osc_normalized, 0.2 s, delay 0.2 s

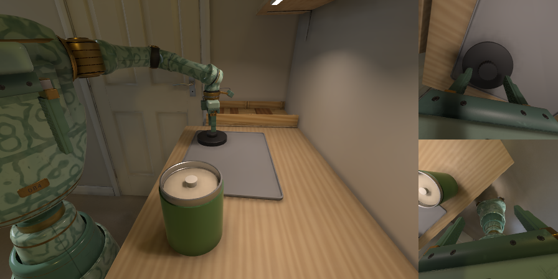R 436 -44 277, 0 0 -100, 0 -100 0, 110. L 299 586 73, 1 -1 -100, 66 -75 1, 69. Camera 724 -60 392, -51 74 -45, 83 56 -2

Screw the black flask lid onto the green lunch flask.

[0.000, 0.000, 0.000, 0.000, 0.000, 0.000, -1.00, -0.005, -0.001, -0.103, 0.000, 0.000, 0.000, -0.26]
